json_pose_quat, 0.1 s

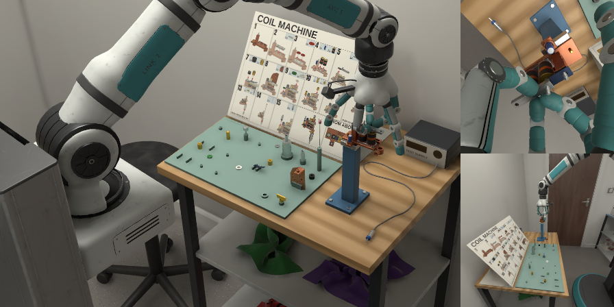R 677 -156 222, 4 2 -100, 99 10 4, 8, tips 0 -12 133, 89 -29 145, 6 10 133, -7 10 132, -90 -29 145. Base. Camera -444 -944 1162, 54 60 -59, 71 -70 -6
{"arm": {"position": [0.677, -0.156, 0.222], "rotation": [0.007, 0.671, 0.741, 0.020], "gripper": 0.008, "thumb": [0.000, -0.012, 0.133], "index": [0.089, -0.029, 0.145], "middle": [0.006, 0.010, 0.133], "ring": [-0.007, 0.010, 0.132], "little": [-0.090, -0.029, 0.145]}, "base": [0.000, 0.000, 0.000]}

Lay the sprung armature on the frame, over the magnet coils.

{"arm": {"position": [0.676, -0.156, 0.221], "rotation": [0.007, 0.671, 0.741, 0.021], "gripper": 0.010, "thumb": [0.000, -0.013, 0.133], "middle": [0.006, 0.011, 0.133], "ring": [-0.008, 0.011, 0.132], "little": [-0.089, -0.029, 0.145]}}
